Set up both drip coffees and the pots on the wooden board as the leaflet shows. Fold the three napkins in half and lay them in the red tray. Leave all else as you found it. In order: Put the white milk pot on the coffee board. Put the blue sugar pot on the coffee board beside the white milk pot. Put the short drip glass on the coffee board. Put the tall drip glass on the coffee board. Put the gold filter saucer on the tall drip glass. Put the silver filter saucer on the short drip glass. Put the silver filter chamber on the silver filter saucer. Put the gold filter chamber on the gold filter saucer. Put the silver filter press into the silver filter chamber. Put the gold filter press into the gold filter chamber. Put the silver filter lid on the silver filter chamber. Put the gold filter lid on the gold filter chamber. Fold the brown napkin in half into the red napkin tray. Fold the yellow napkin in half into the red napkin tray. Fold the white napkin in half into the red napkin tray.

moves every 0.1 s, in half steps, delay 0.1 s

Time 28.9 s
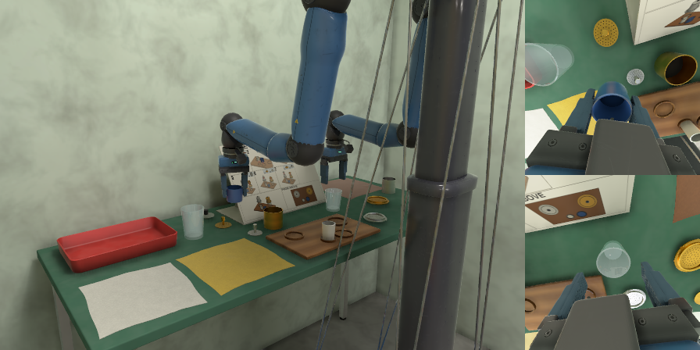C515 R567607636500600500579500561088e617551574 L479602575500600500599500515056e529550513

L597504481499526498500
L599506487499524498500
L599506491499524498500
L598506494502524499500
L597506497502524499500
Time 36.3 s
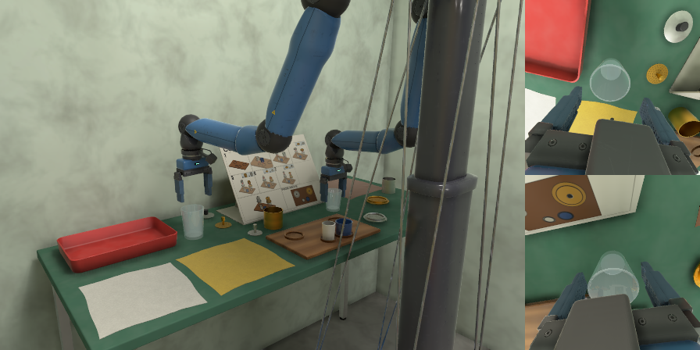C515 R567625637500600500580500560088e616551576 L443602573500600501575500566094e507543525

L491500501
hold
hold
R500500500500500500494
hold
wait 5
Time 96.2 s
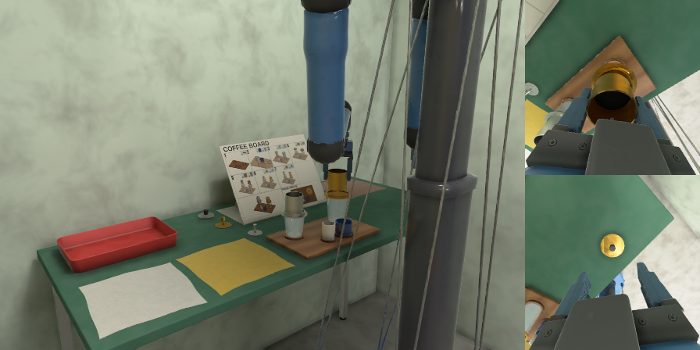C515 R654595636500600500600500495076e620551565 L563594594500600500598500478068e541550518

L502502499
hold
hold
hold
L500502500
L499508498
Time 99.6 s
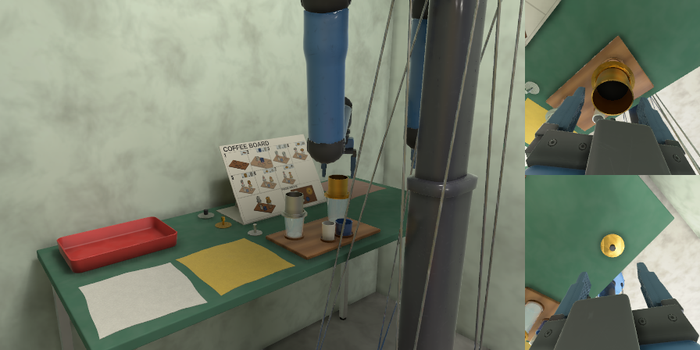C515 R654595636500600500600500495076e620551565 L564591593500600500597500478085e541549519

L449496504
L432502507501498502500
L421502507
L415504505498498501500
L416508502498496501500
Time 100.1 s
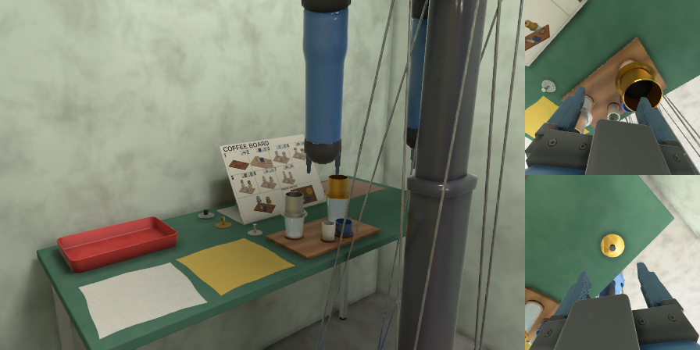C515 R654595636500600500600500495076e620551565 L551588594500600500598500479085e539550518

L417514497
L420520489501498502500
L423526482501498502500
L425530478501498502500
L426534476500498500500
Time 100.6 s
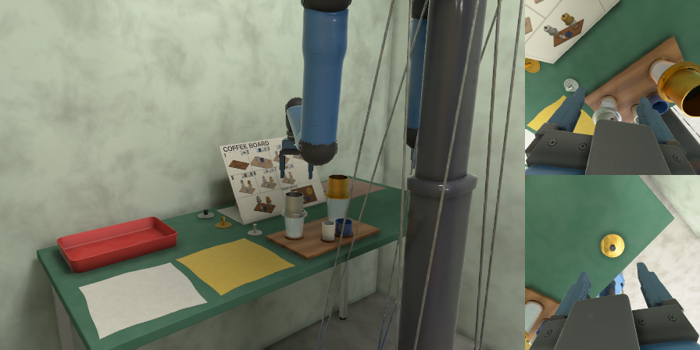C515 R654595636500600500600500495076e620551565 L526593593500600500598500482085e535550515

L428536475500498500500
L428534475501496502500
L430534475
L432538474
L435542475498498501500
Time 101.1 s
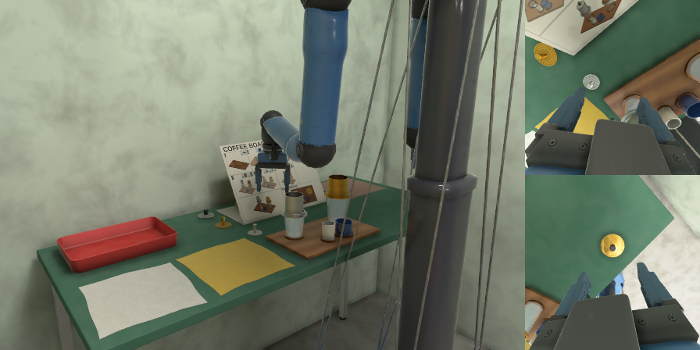C515 R654595636500600500600500495076e620551565 L506602586500600500599500484085e534551511

L446548478
L459550482501498502500
L476546486
L489540488
L496528493
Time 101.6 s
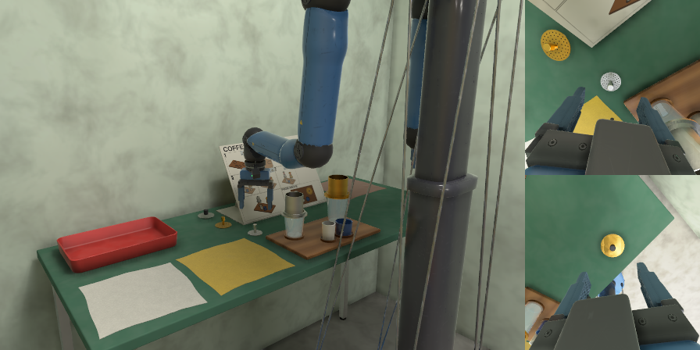C515 R654595636500600500600500495076e620551565 L493615580500600500599500486085e532551511

L498516497
hold
hold
L500500500
hold
L500500500500500500494
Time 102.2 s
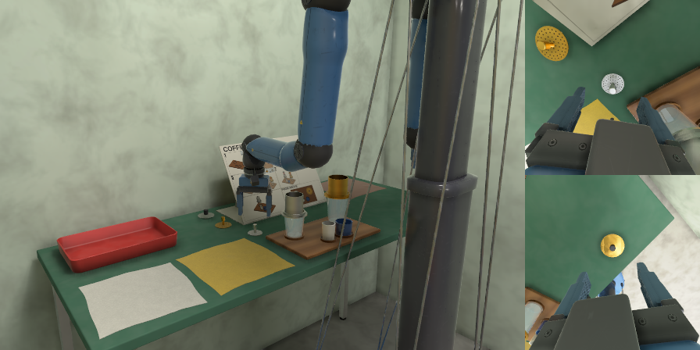C515 R654595636500600500600500495076e620551565 L492620579499600500599501486085e532551511

L500504500
L500510500
L501520497500500500494
L501528497
L501532497499500498494
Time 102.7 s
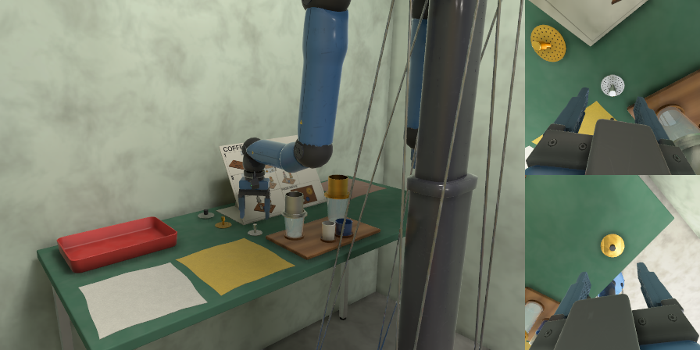C515 R654595636500600500600500495076e620551565 L492622579499600500599501486074e532551511

L500530500
L500528500500498500494
L499524498
L500516500500500500494
L500510500
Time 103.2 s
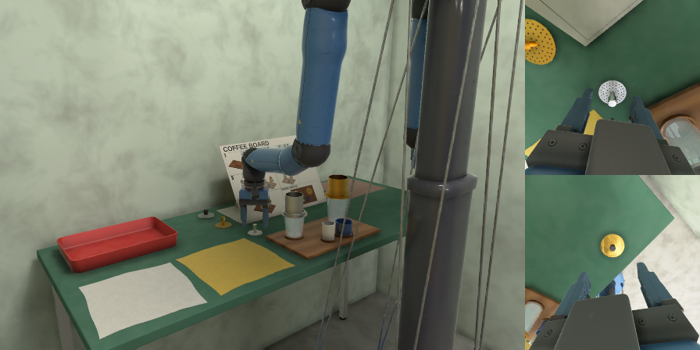C515 R654595636500600500600500495076e620551565 L492631579500600499599500486057e531550513

L500504500502500499494
hold
L502500499500500500494
hold
L500500500500500500494
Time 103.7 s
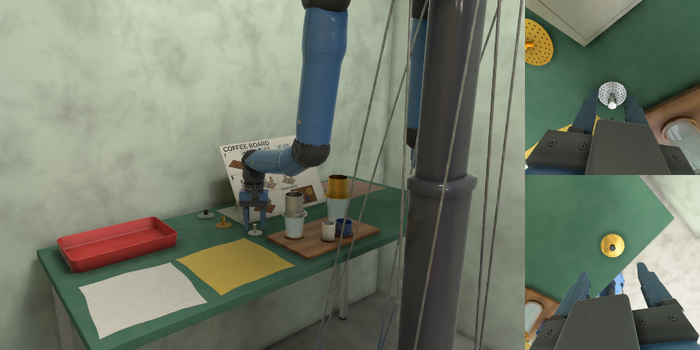C515 R654595636500600500600500495076e620551565 L492632579501600500599499486044e531550513

hold
L500498500500500500496
hold
L500500500500500500496
hold
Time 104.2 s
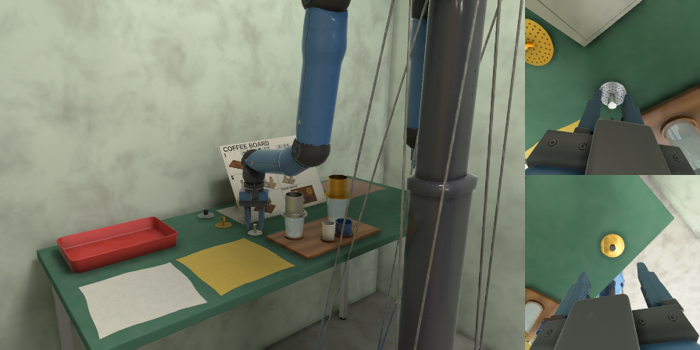C515 R654595636500600500600500495076e620551565 L492632579501600500599499486030e531550513

L500500500500500500496
hold
L500500500500500500496
hold
L500498500500500500496
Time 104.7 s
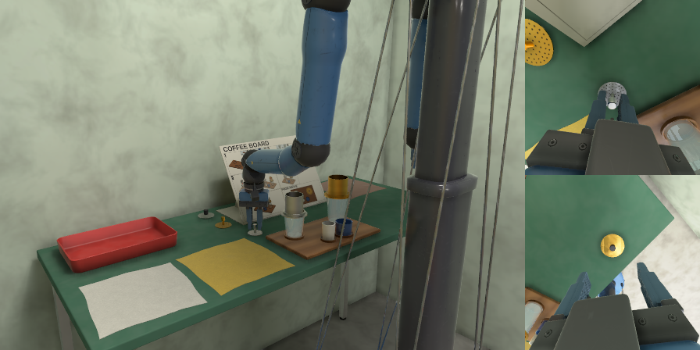C515 R654595636500600500600500495076e620551565 L492632579501600500599499486022e531550513

hold
L499500498500500500496
hold
L502500499500500500496
hold
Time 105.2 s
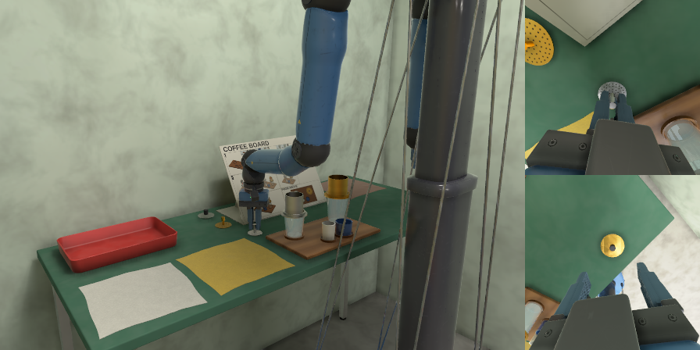C515 R654595636500600500600500495076e620551565 L492632579501600500599499486014e531550513

L500500500500500500496
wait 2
L500492500
L500480500
L500464500500498500500
L502448499500496500500
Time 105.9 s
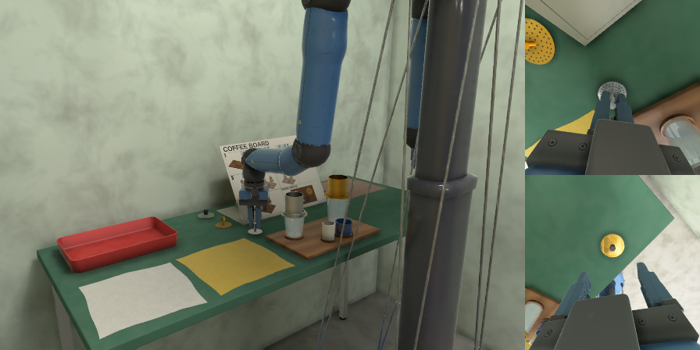C515 R654595636500600500600500495076e620551565 L492630579500600500599500486013e531550512

L505432497500494500500
L511422496500494500500
L515420494500494500500
L520420491498494501500
L526422489498494501500
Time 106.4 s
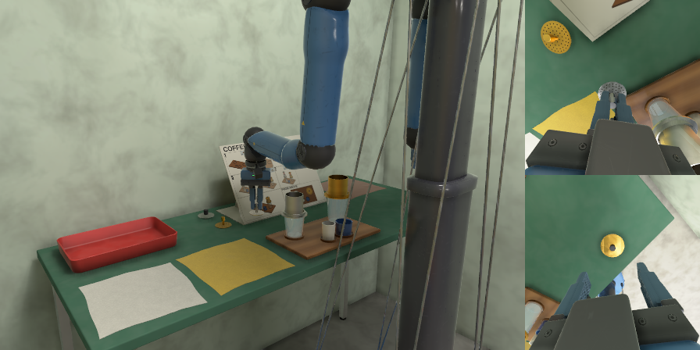C515 R654595636500600500600500495076e620551565 L494611578500600501600500491013e534551508

L530424487499494498500
L538432482499492498500
L547440477500492500500
L556458470500494500500
L567478464499494498500
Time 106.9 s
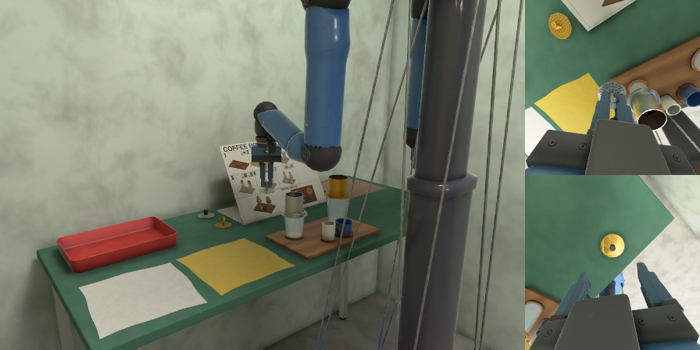C515 R654595636500600500600500495076e620551565 L504592574499600500600501498013e537551503

L567492464499494498500
L559500466500494500500
L547506473
L536510479
L524508486
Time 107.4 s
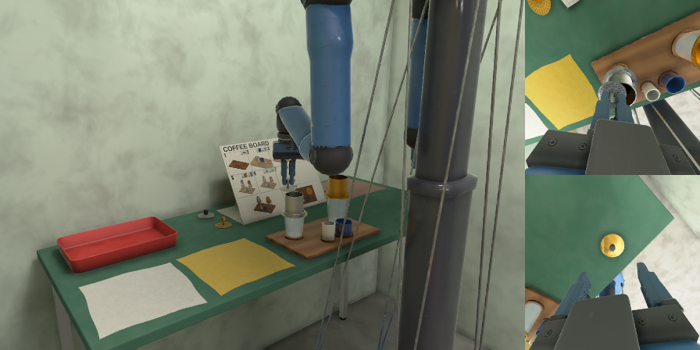C515 R654595636500600500600500495076e620551565 L519589565499600500600501503013e540550490

L515506494
hold
hold
hold
L500502500500498500500
L502506499499498498500
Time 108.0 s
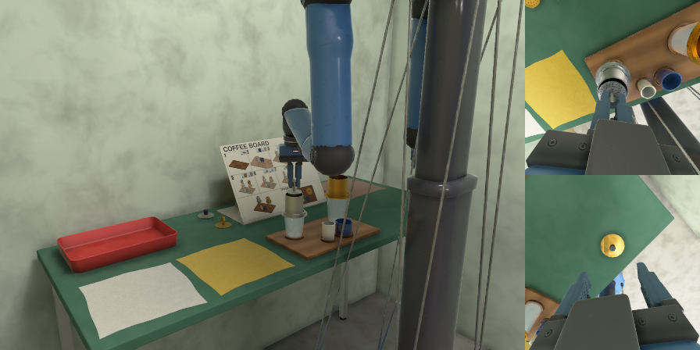C515 R654595636500600500600500495076e620551565 L524591563500600500600500503013e540549487

L502510499
L500512500
L500510500
L500510500
L502510499
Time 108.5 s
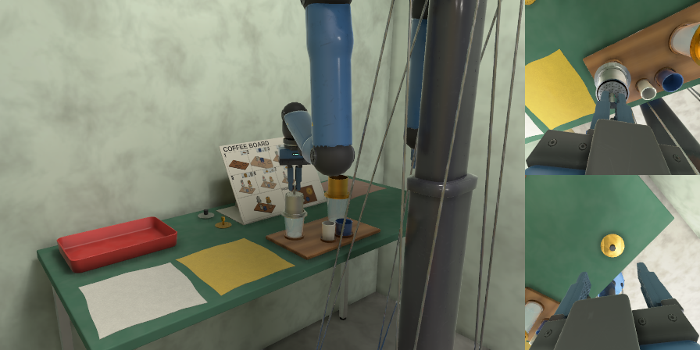C515 R654595636500600500600500495076e620551565 L524593563500600499600500504013e540549486

L502512499
L500510500
L498510501
L500510500
L500510500
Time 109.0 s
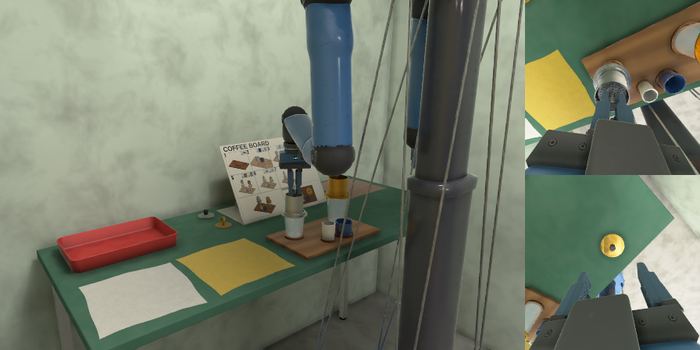C515 R654595636500600500600500495076e620551565 L524596563500600500600500504013e540549486

L500510500
L500510500
L500512500
L500512500
L500510500
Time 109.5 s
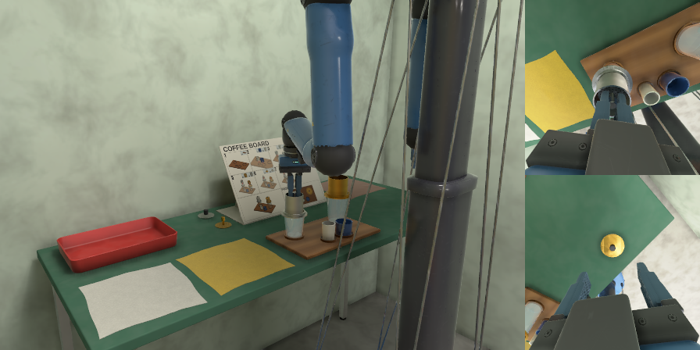C515 R654595636500600500600500495076e620551565 L524600563500600500600500504013e540549485

L500510500
L502510499
L502510499
L500510500
L500510500
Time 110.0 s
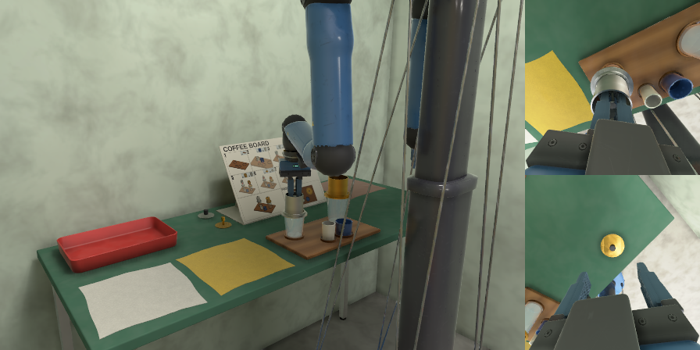C515 R654595636500600500600500495076e620551565 L524603563500600499600500504013e540549485

L500508500
L500500500
hold
hold
hold
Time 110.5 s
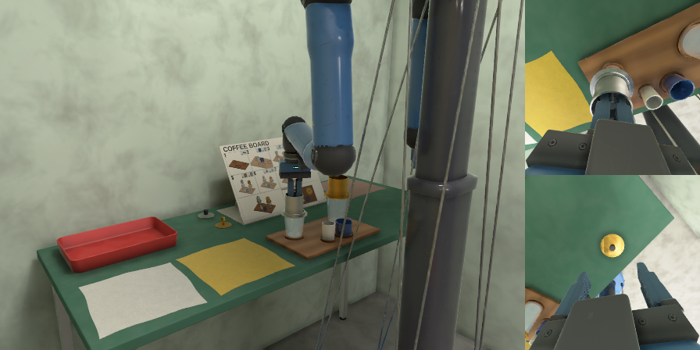C515 R654595636500600500600500495076e620551565 L524604563500600500600500504013e540549485

hold
hold
L500500500500500500510
L500500500500500500505
hold
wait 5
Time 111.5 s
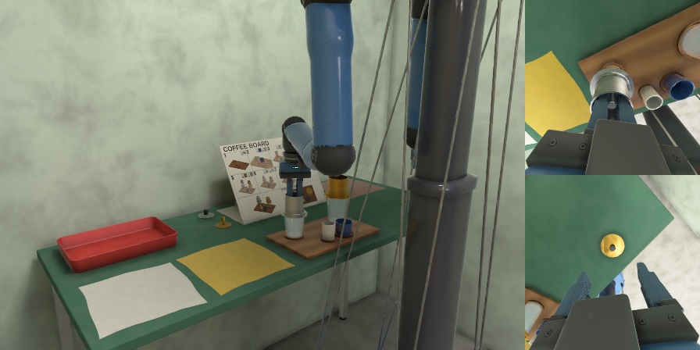C515 R654595636500600500600500495076e620551565 L524604563500600500600500504018e540549485

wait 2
L500494500
L500486500
L500476500
L500466500
L499458498
L496458500
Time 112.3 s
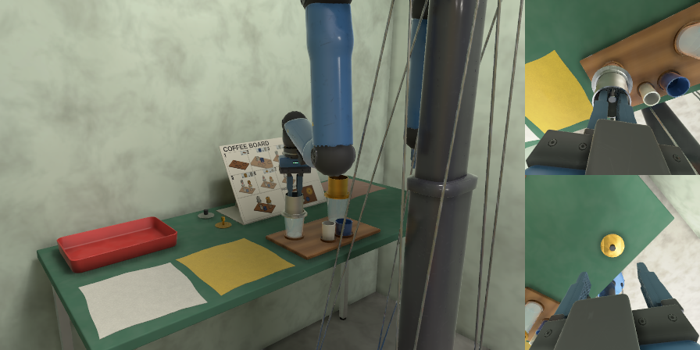C515 R654595636500600500600500495076e620551565 L524600563500600500600500504018e540549485

L487468505500502500500
L474482511500506500500
L458494515500512500500
L446504519500514500500
L433508525500516500500
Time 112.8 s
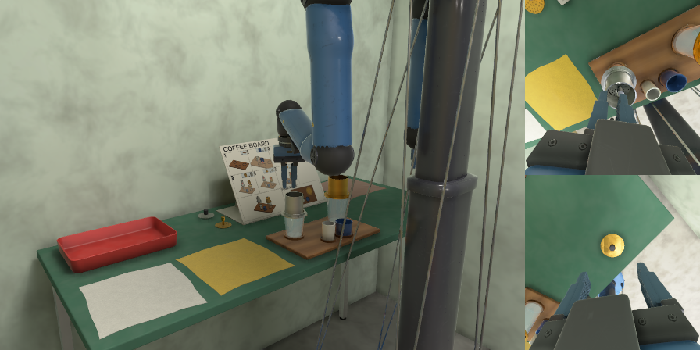C515 R654595636500600500600500495076e620551565 L520592564500600500600500501018e540550490

L425508527501518502500
L422508529501520502500
L420508530501520502500
L419510531500518500500
L420514533500518500500
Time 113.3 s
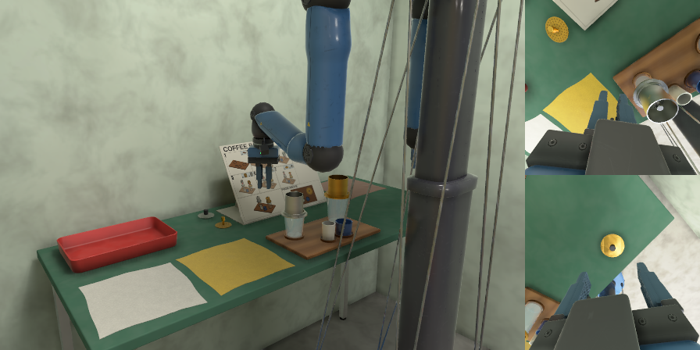C515 R654595636500600500600500495076e620551565 L501594571501600500599499484018e536551503

L422518536499520503500
L425520538499520503500
L433526543501522502500
L436534546501522502500
L445538548501522502500
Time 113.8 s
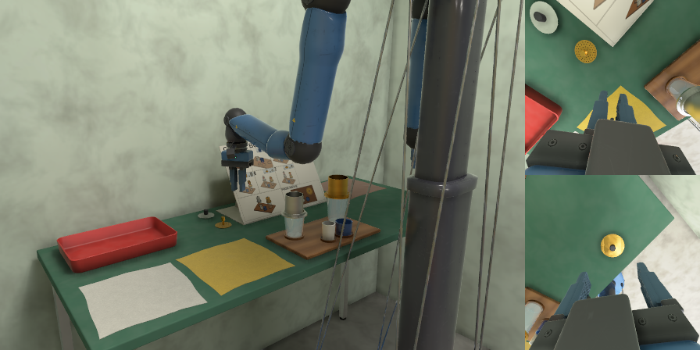C515 R654595636500600500600500495076e620551565 L477600582501600500593499463018e525549519

L454540548501520502500
L464542542500518500500
L472542535500514500500
L480540525501508502500
L489538518
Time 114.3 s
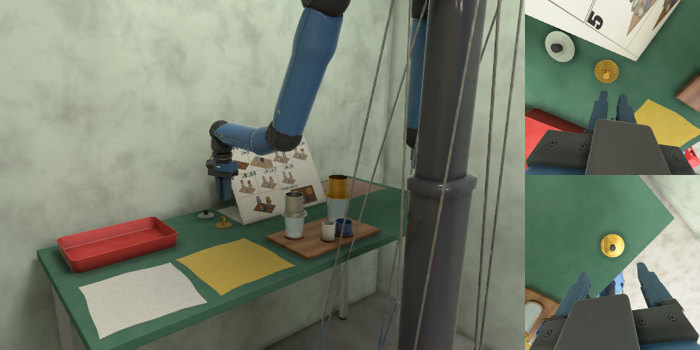C515 R654595636500600500600500495076e620551565 L465611594501600499585499447018e514543532

L495532512
L499524505
L499516503
L501510502
L501504502
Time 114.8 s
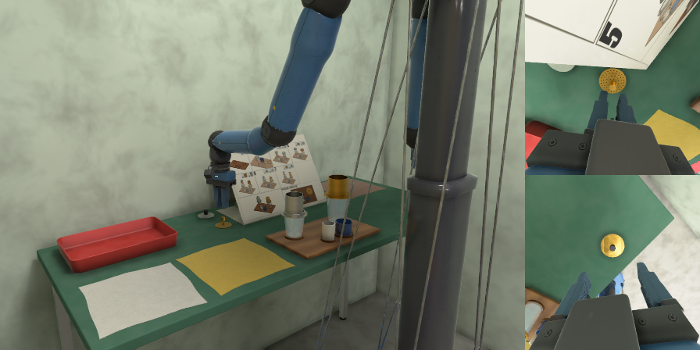C515 R654595636500600500600500495076e620551565 L463619597500600500584500446018e511541536

L500502500
hold
hold
L500504500502502499514
L502508499
L502514499500500500500
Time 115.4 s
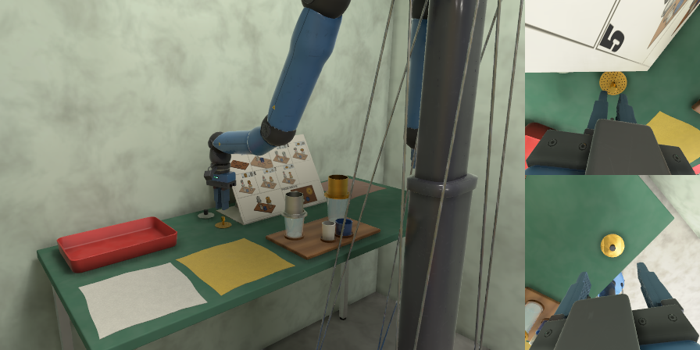C515 R654595636500600500600500495076e620551565 L463620597500600500584500446018e511541536

L500520500
L501522502
L501522502
L501522502
L500522500
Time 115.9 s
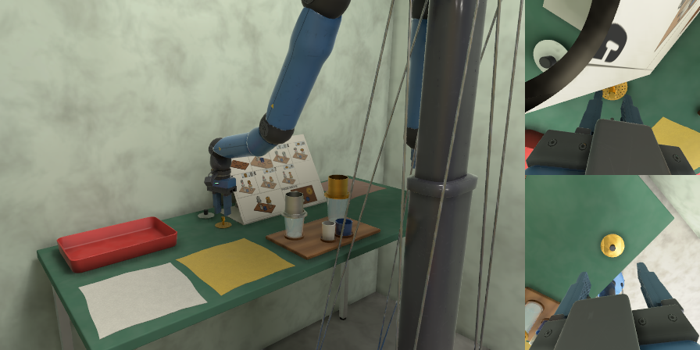C515 R654595636500600500600500495076e620551565 L463626597500600500584500446032e509540538

L502522499500502500500
L502518499
L501512502
L499508503
L500504500
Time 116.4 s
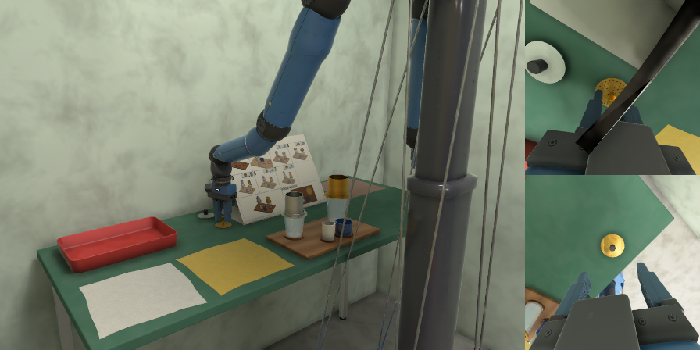C515 R654595636500600500600500495076e620551565 L464631597500600500584500445032e508538540

hold
hold
L500500500500500500496
hold
L500500500500500500496
L500500500500500500496
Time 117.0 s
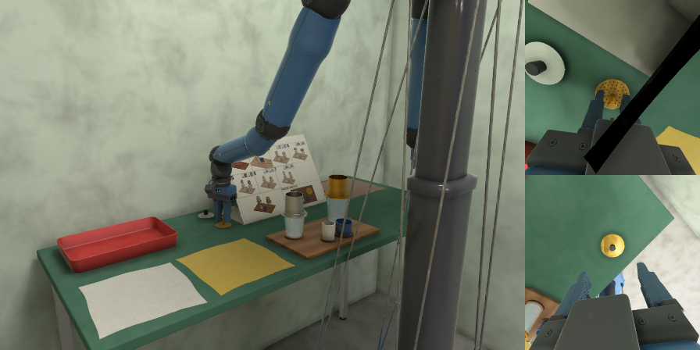C515 R654595636500600500600500495076e620551565 L464632597500600500584500445028e507537541

hold
L500498500500500500496
hold
L500500500500500500496
hold
L500498500500500500496
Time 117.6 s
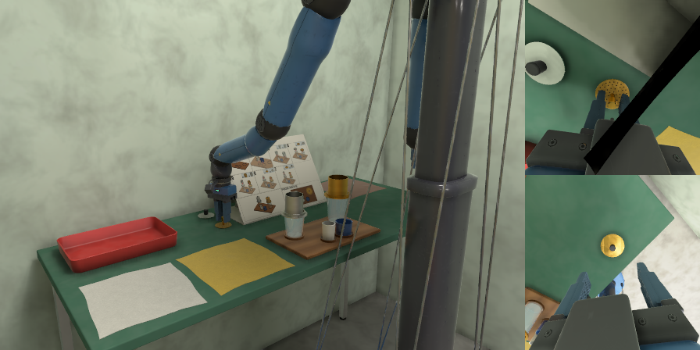C515 R654595636500600500600500495076e620551565 L464632597500600500584500445024e507537541

hold
L502500499500500500496
hold
L500500500500500500496
hold
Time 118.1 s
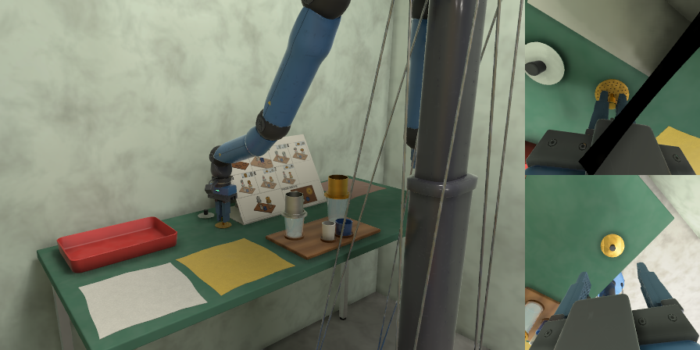C515 R654595636500600500600500495076e620551565 L464632597500600500584500445016e507537541

L499500498500500500496
hold
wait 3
L500490500
L500478500500498500500
L502462499500496500500
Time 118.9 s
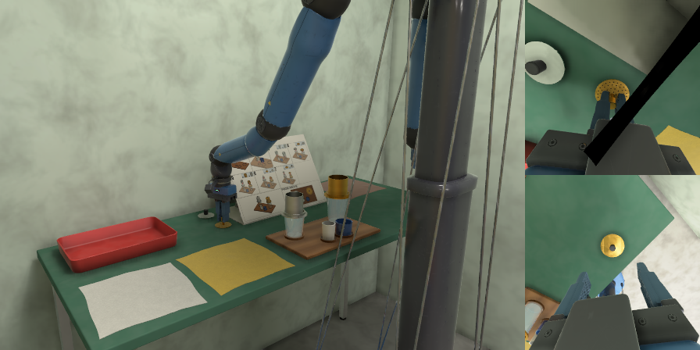C515 R654595636500600500600500495076e620551565 L464631597500600500584500445013e508538540

L505446497500496500500
L512432489500494500500
L523426480500492500500
L532428472500492500500
L538430466499494498500
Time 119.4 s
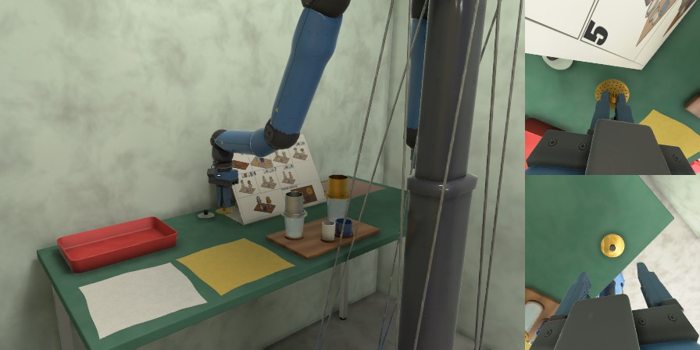C515 R654595636500600500600500495076e620551565 L465618596500600500586500449013e514543532

L546434467499492498500
L553440472499492498500
L563448482499492498500
L572458493499492498500
L580468502500494500500
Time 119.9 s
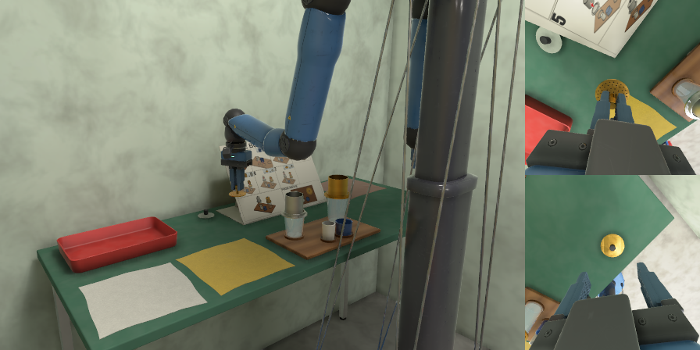C515 R654595636500600500600500495076e620551565 L480598588500600501590500456013e524548522

L581474509500494500500
L581478513499492498500
L582480515499492498500
L582480515500494500500
L581480513500494500500
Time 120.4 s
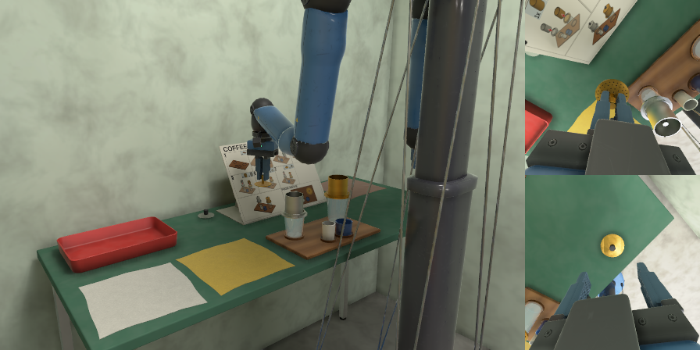C515 R654595636500600500600500495076e620551565 L502591590500600500593500462013e531550518

L583482512501494497500
L582482510501494497500
L584484509499492498500
L585486507500492500500
L584490505500494500500
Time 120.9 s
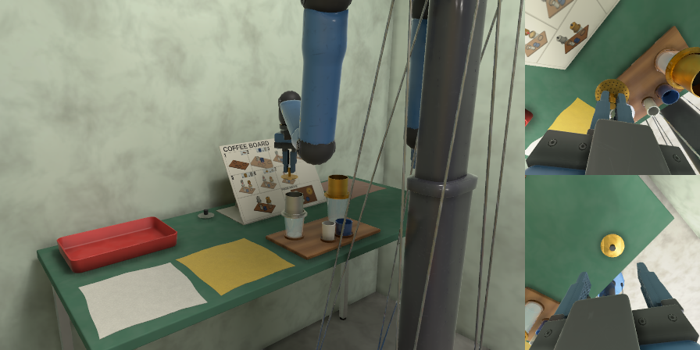C515 R654595636500600500600500495076e620551565 L525586593500600500595500468013e535550517

L584492502499494498500
L585494499501492497500
L584498498502492499500
L579500496500494500500
L572500497499494498500
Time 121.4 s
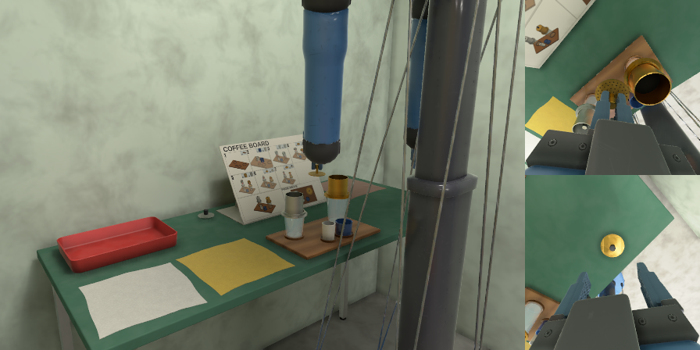C515 R654595636500600500600500495076e620551565 L546584594500600501597500474013e538550518

L559500498
L545502497
L530502499
L516502500
L507500500
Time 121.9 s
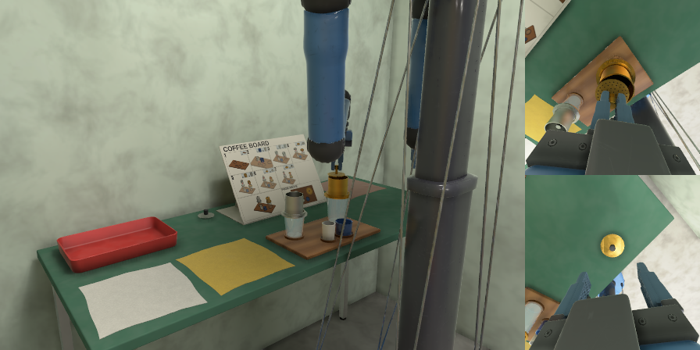C515 R654595636500600500600500495076e620551565 L563585593500600500597500478013e541549520

L502500499
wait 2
L500500500
L500504500
L503508501
L502510499
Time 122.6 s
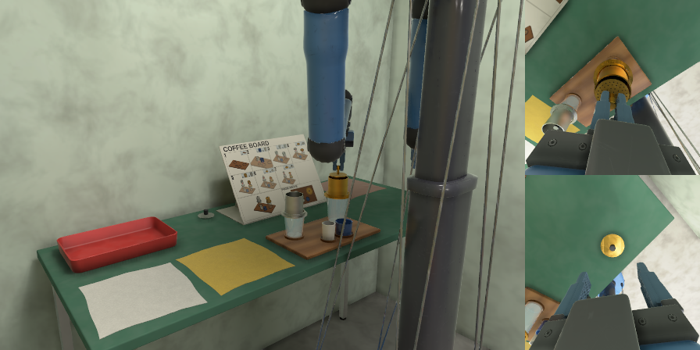C515 R654595636500600500600500495076e620551565 L564585593500600500597500478013e542549520

L500512500
L500512500
L500510500
L500510500
L500510500
